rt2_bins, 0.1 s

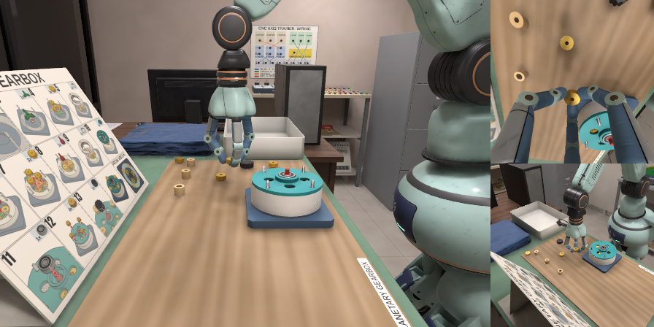R 433 96 87, 0 0 -100, -100 8 0, 19, tips 0 -18 145, 15 9 145, -15 9 145. Base. Camera 286 726 288, 18 -93 -31, -98 -19 1

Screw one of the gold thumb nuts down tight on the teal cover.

0 115 133 135 127 128 136 247 128 128 128 128 128 128 128 128 128 128 128 128
